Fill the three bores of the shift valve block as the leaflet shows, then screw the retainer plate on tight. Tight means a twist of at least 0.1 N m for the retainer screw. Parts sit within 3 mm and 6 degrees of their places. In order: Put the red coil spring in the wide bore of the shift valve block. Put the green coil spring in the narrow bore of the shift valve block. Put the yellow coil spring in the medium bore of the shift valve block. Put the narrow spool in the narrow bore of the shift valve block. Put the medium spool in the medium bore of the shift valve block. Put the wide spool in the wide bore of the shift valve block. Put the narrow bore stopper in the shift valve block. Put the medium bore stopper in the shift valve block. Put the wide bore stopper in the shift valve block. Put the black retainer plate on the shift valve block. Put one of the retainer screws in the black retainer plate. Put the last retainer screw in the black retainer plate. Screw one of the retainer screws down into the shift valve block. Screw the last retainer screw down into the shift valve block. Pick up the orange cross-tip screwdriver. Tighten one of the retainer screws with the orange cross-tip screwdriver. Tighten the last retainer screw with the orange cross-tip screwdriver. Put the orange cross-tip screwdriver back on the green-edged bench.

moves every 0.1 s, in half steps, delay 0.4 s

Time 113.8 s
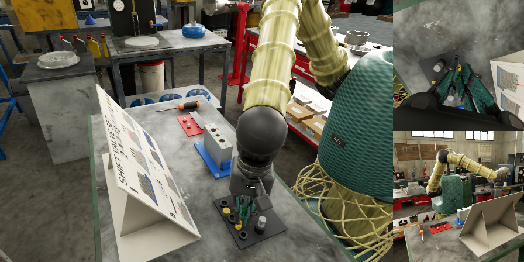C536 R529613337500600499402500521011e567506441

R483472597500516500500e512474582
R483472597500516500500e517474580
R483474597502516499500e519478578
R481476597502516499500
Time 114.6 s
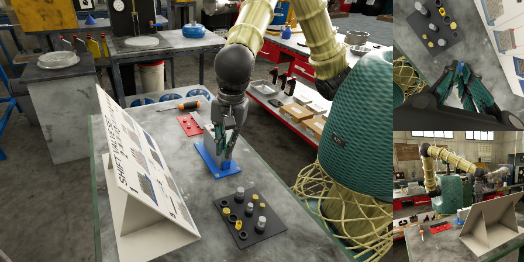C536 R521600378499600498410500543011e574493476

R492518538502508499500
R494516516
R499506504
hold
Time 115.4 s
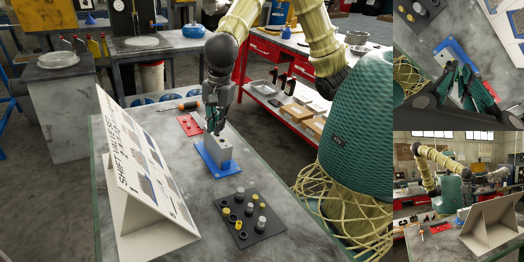C536 R517601399500600499415500553011e577492490

R500516500
R500524500
R499528498
R501518498
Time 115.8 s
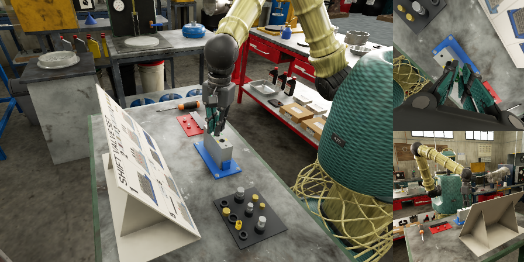C536 R517603399500600500415500553011e577492490

hold
hold
R500500500
R500500500500500500516
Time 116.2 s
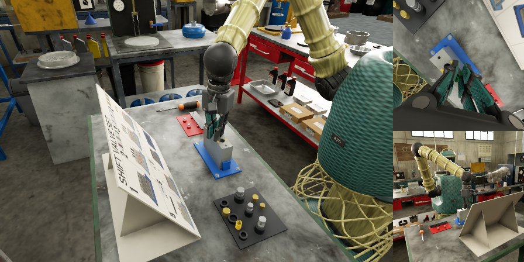C536 R517608399500600500415500553011e575493488

R500500500
hold
hold
R501498496
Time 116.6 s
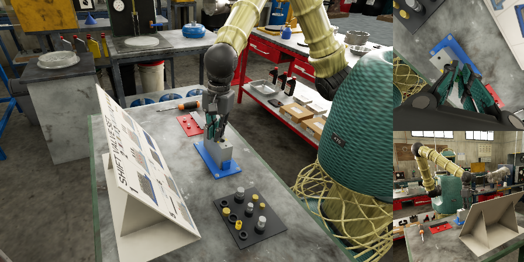C536 R517608399500600499415500553013e575493488

R505484480500506500500
R509472460500514500500
R513478430500520500500e512490440
R519492407500524500500e507496417
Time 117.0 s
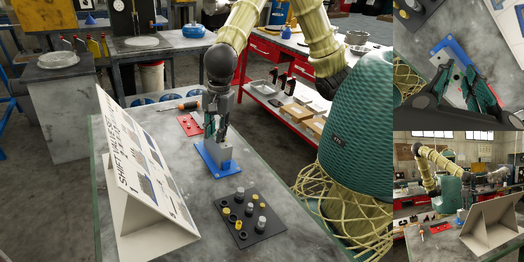C536 R517607398500600499415500553028e575493488

R518506397500528500500e507500402
R520510392500528500500e509504397
R521514394500528500500e509508397
R521520394500528500500e510514399
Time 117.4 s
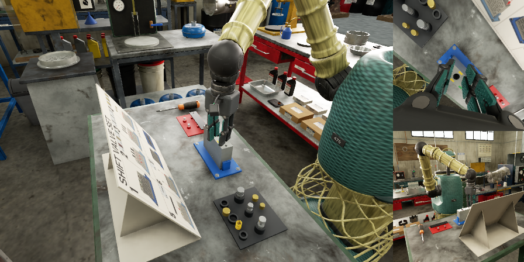C536 R520603385500600499424500564028e578491476

R519522394498526501500e511518401
R520522396498526501500e514522404
R519526401498526501500e513526409
R517530409498524501500e511528416
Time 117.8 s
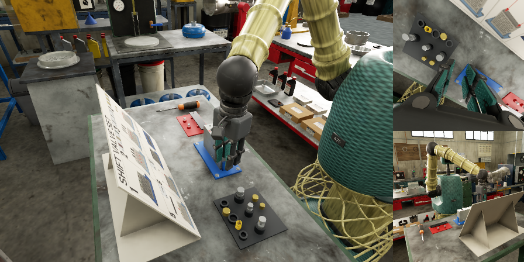C536 R524606362500600500439500579028e580493453

R512532434498520501500e508524435
R508530458498514501500e502518456
R503518480498508501500e500510479
Re501502496
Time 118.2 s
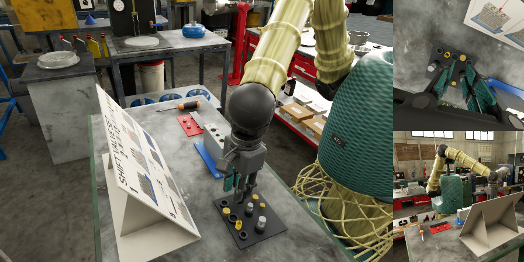C536 R528612340500600500455500589028e583498433

hold
hold
hold
R500526500
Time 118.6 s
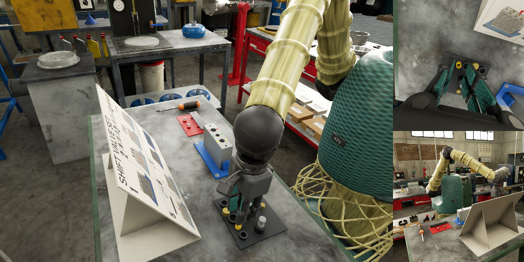C536 R529616334500600499462501592028e583501426

R501550502
R498560501
R498550501
R500528500
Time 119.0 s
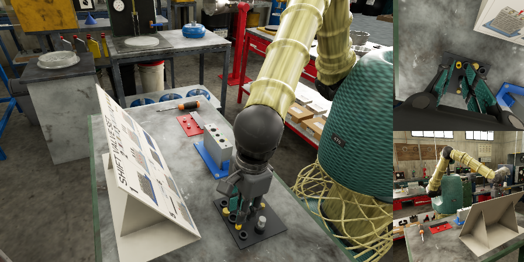C536 R529618334500600499461501592028e583502426

hold
hold
R502500499500500500481
hold
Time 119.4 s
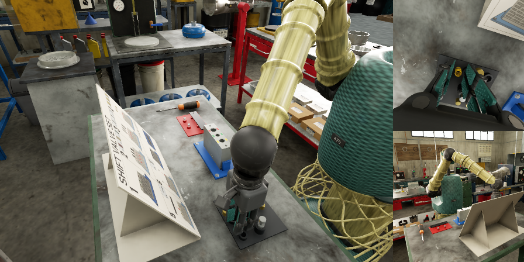C536 R529628335500600499461501592027e580505423

hold
hold
R501494502
R498474507500500500497
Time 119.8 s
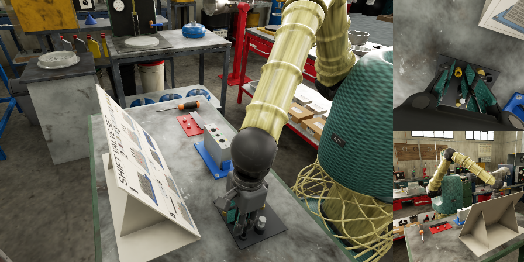C536 R529628335500600499461501592011e580505423

R497452520e507478529
R496442549e508464554
R492442579e511456574
R488446595e512456584
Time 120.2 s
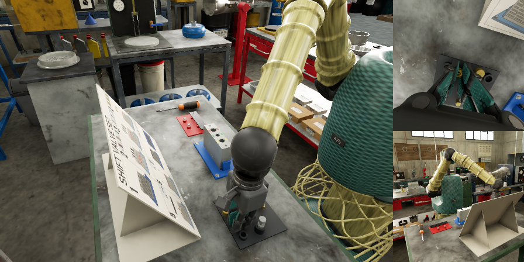C536 R529626335500600499461501592011e581504424

R488452600e513460586
R489454603e513462588
R489456605e516466589
R487460606e516470589
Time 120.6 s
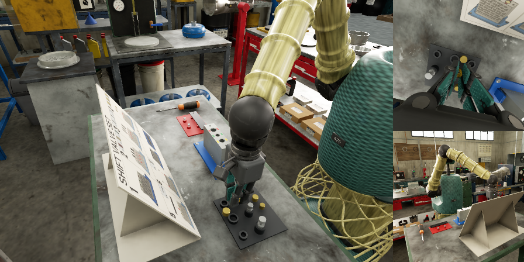C536 R528614350500600499461501592010e583495438

R487464606e515476587
R489470603e516478583
R491482596e514484575
R490500574e505494553
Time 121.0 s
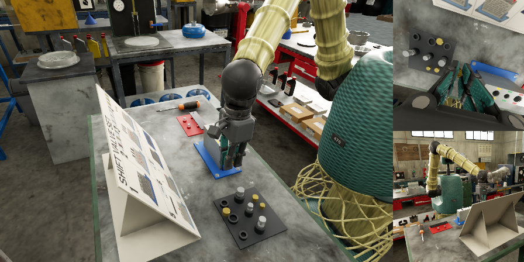C536 R525605372500600498461501592010e587488458

R493516546
R496516522
hold
hold
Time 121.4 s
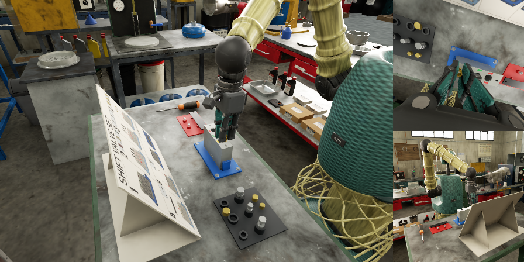C536 R523601392500600498461501592010e589484474

hold
R500504500
R502508499
R502512499
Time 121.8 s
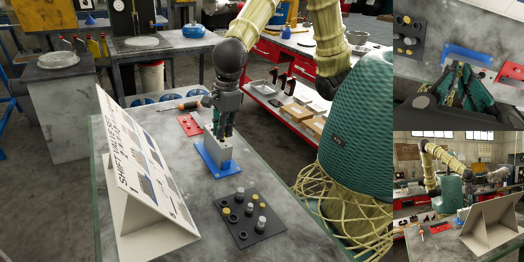C536 R522603395500600499461501592010e589485476

R500514500
R500516500
R500514500
hold
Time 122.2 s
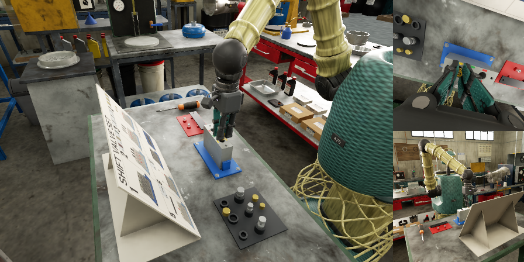C536 R523605395500600499461501592010e589485475

hold
hold
R499500498500500500516
hold
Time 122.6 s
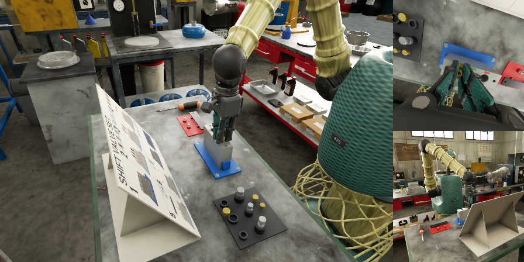C536 R522607395500600499461501592010e588485474

hold
hold
R505494490
R510484470
R519482442
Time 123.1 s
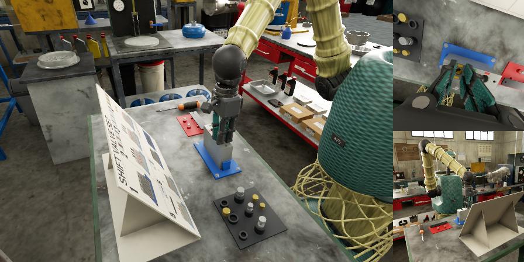C536 R522607395500600499461501592027e587485474

R526490417
R530502402e499508427
R532510397e498514423
R532516397500498500500e500516421
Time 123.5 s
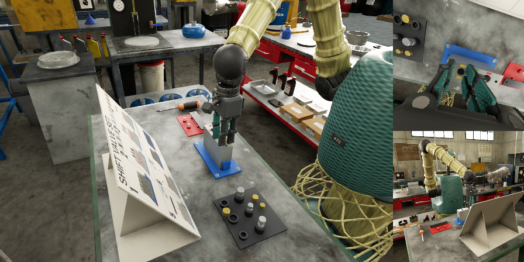C536 R524605390500600499461501592027e589485470

R532518397e499520419
R531524399e500522421
R527532409e499526425
R523536429e496526437
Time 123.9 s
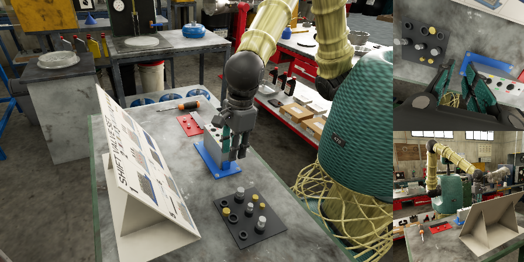C536 R530606370500600500461500592027e589487453

R514538454e493522456
R508530477e493514475
R502514493e495506491
Re498500499
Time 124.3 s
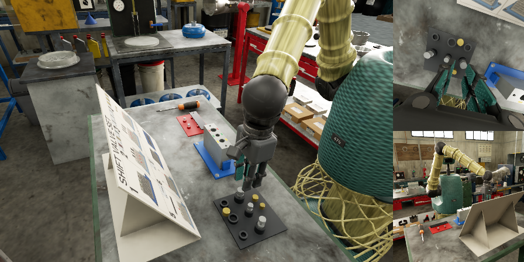C536 R537612349500600500461500592027e589493437

hold
R500500500
R500508500
R500522500
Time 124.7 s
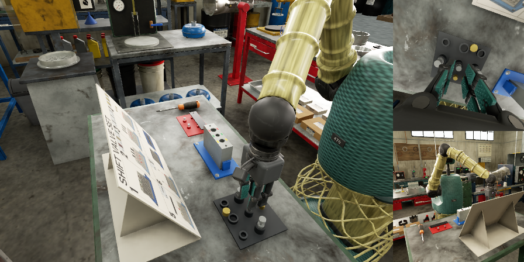C536 R538617344500600500461500592027e588494433

R500530500
R500530500
R500522500
hold
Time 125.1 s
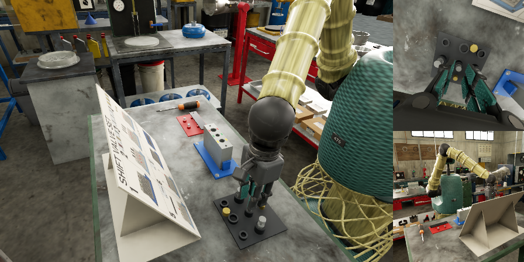C536 R538618344500600500461500592027e588495432

hold
hold
R500500500501500502482
hold
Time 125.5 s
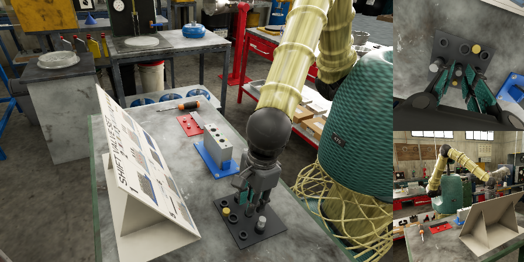C536 R538624344500600500460500592027e586497431

hold
hold
R500486500499500498497
R502464499
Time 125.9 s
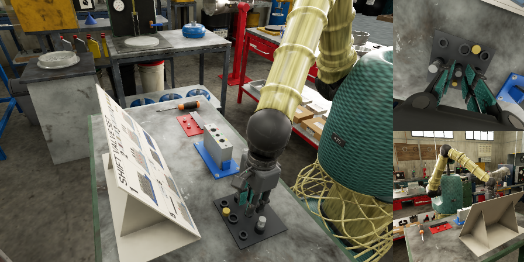C536 R538624344499600500460500592011e587496430

R498444513e509482531
R489434534e510474549
R481436558e508470564
R476446576e507472573
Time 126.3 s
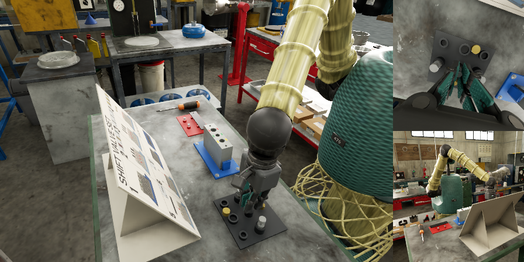C536 R538620344500600500461500592009e588495432

R473454585e504474576
R470462590e502478577
R471466592e504480576
R471470592e504484576
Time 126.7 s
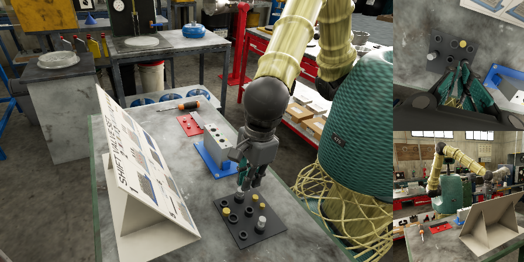C536 R534607355500600499461501592009e590489445

R471470592e505488576
R471474594e505490574
R470480590e504492572
R471488588e502496564
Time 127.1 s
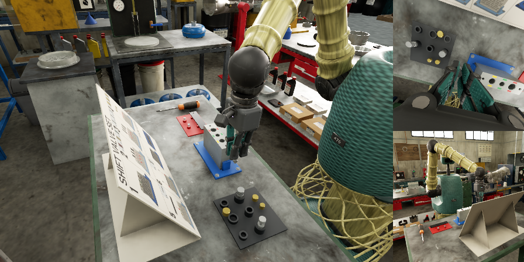C536 R528599375500600499461501592008e590485462

R477502571e498500549
R484516546e493502527
R492518523e495504510
R496510507
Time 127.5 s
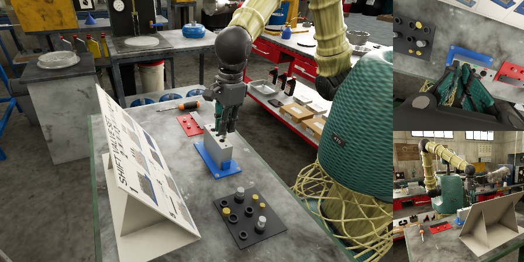C536 R522595395500600499461501592008e591483478

hold
hold
hold
R502512499
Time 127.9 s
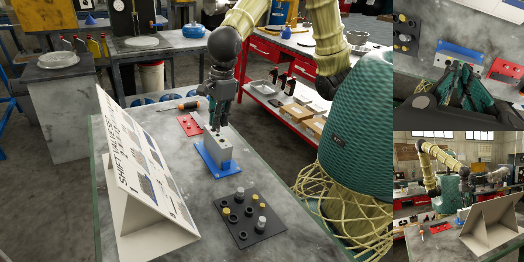C536 R519598402500600500460500592008e590484482

R502522501
R500524500
R500518500
R502518499
R502520499
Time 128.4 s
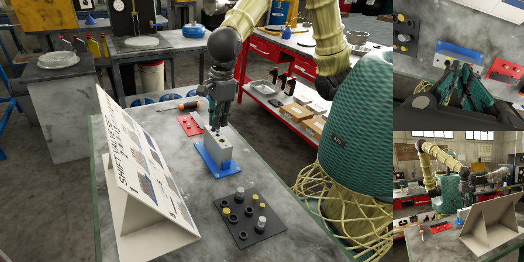C536 R519600402500600500461500592008e589484481

R500522500
R500518500
R500510500
hold
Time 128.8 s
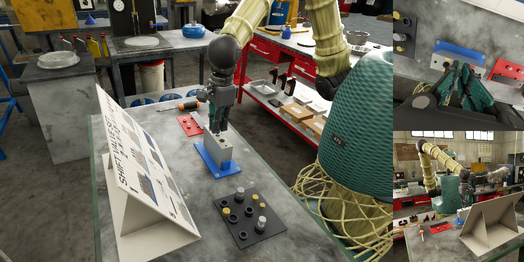C536 R520604402500600500461500592008e588485480

hold
R500500500500500500520
hold
hold
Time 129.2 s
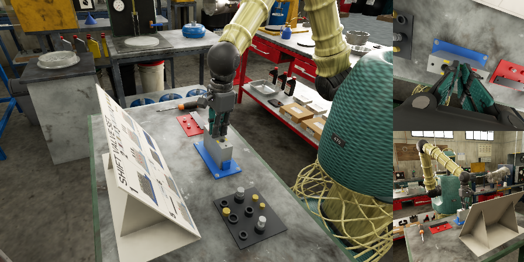C536 R519608402500600500460500592008e587486479

hold
R503496495
R508488479
R513482459
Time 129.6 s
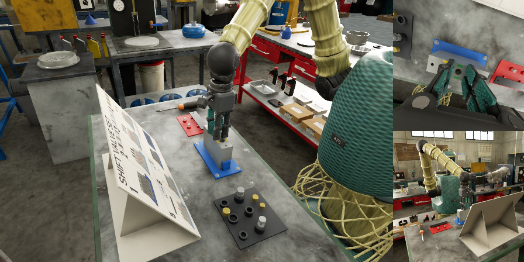C536 R519608402500600500461500592029e586486479

R522484433
R529490414e504500443
R533498405e502504435
R532502403e503506430
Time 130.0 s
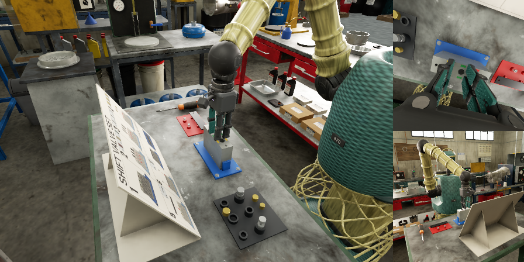C536 R521605397500600500460500592029e588485476

R534506403e504510428
R534506403e504512428
R534508403e504514428
R532510403e504518428
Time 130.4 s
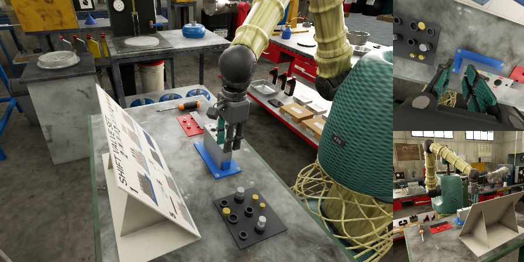C536 R527604378500600500461500592029e589486462

R534514403e505522426
R532518403e505524426
R530522410e502524429
R527528421e498526438
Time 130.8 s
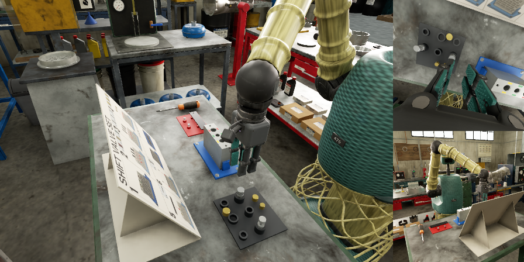C536 R535606357500600500461500592029e590489446

R519532444e484528461
R511532468e469526486
R502520487498502501500e475516499
Re490504503
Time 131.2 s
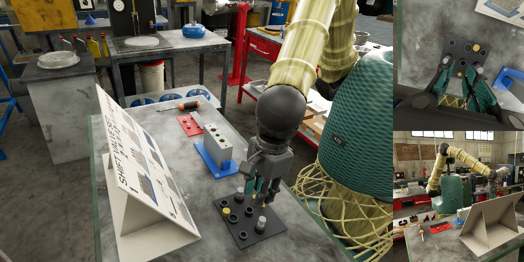C536 R541611337500600500461500592029e591494430

hold
hold
R498512501
R500526500
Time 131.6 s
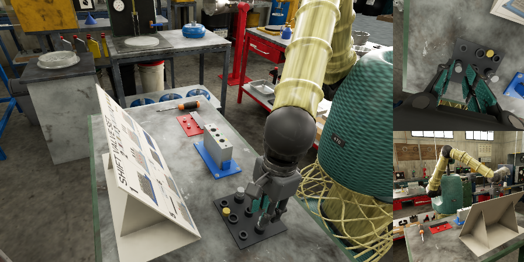C536 R543616333500600500461500592029e587498428

R500530500
R500524500
hold
hold
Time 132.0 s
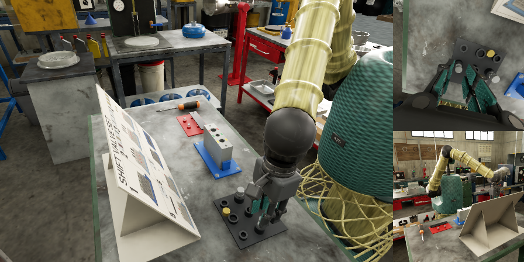C536 R543618333500600500461500592029e586499427

hold
hold
R500502500500500500481
hold
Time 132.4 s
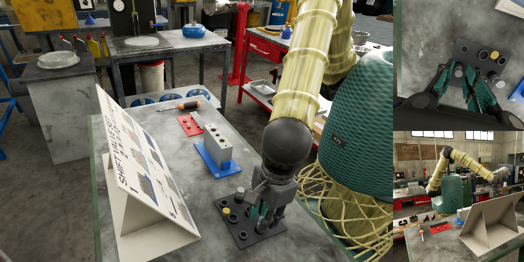C536 R543621333500600500461500592029e585500426

hold
hold
R500494500
R500474500
R499450504500500500496
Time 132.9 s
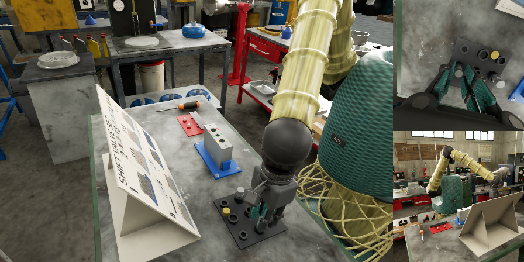C536 R543621333500600500461500592013e585500426

R493436527e508474541
R484434553e503470562
R474444576e501468575
R470456590e500470579
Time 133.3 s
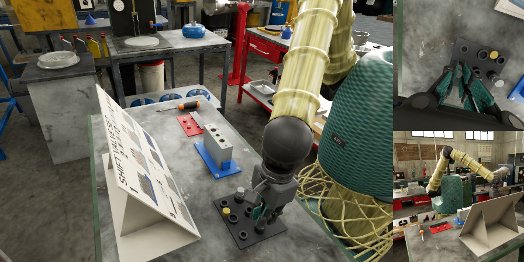C536 R543618333500600500461500592013e587498428

R469464593e499474582
R469468594502498499500e499478582
R468472597e499482582
R468474597e501484581
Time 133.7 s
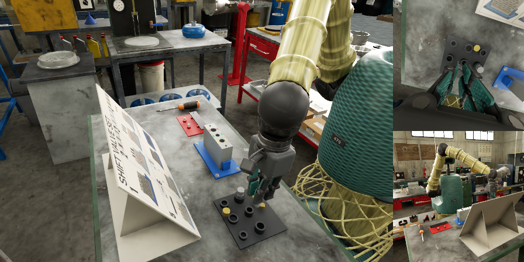C536 R539605345500600499461501592013e587491443

R468476597e503486580
R470478596e504488578
R469482594e503492574
R471490586
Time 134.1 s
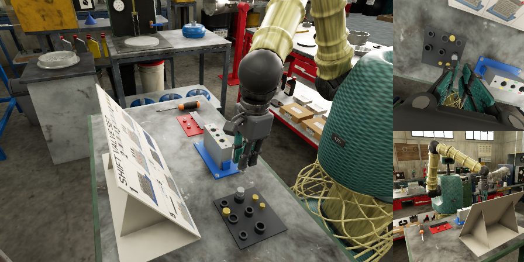C536 R532599366500600499461501592013e587487462

R477502565
R488512543
R494508521
hold
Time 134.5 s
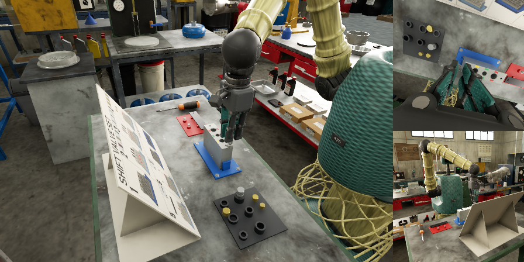C536 R525594387500600499461501592013e587485478

hold
hold
hold
R502512499
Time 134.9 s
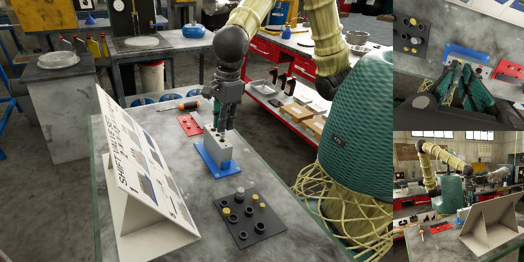C536 R522596395500600500461500592013e587485482

R502524499
R502526499
R500520500
R500520500
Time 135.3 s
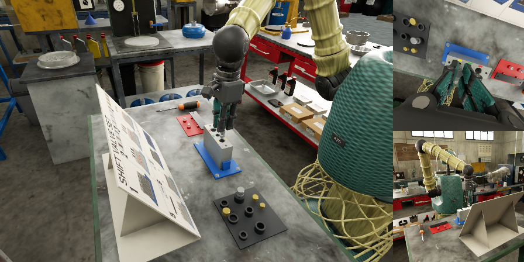C536 R522596395500600500461500592013e587485481

R500526500
R500530500e484508496
R500528500
R500518500
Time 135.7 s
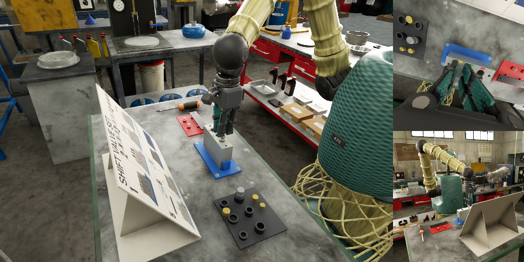C536 R522601395500600500461500592013e585486480

hold
hold
hold
R502498499500500500519
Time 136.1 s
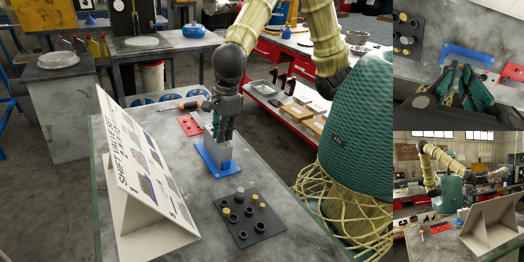C536 R522607395500600500460500592013e583488479

hold
R500500500
hold
R502492491
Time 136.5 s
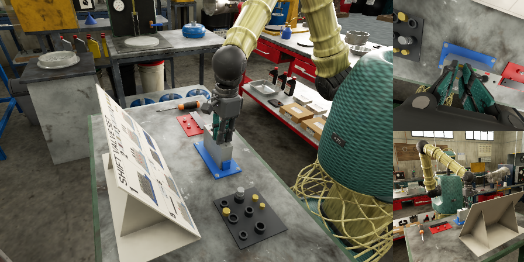C536 R522608395500600500461500592013e583488479

R507476475
R516476449
R524492420
R525510401
